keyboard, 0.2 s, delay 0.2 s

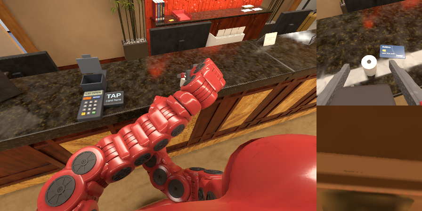R 32 714 395, 0 100 0, 96 0 29, 80. L 147 423 538, -7 64 76, 100 0 9, 80. Camera 1701, 0 77 63, 100 0 0

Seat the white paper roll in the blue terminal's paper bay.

L> f10 w8 x6
